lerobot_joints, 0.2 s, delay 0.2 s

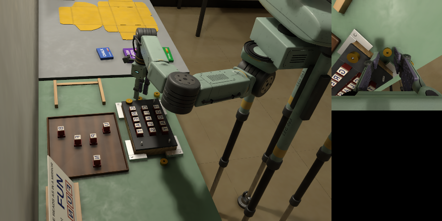R joints -29 100 90 123 82 85 -50, 564 -222 46, 1 0 -100, -69 -72 -1, 38. Torso joints 618. Base. Camera 881 838 879, -30 -71 -63, -95 28 14
{"j1.pos": -28.5, "j2.pos": 99.9, "j3.pos": 89.6, "j4.pos": 123.1, "j5.pos": 81.8, "j6.pos": 85.1, "j7.pos": -50.5, "grip.pos": 31, "t1.pos": 617.8, "forward.pos": 0.0, "left.pos": 0.0, "turn_left.pos": 0.0}

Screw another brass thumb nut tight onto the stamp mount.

{"j1.pos": -28.4, "j2.pos": 99.2, "j3.pos": 91.0, "j4.pos": 123.4, "j5.pos": 83.2, "j6.pos": 84.2, "j7.pos": -50.8, "grip.pos": 31, "t1.pos": 617.8, "forward.pos": -0.1, "left.pos": -0.1, "turn_left.pos": 0.0}
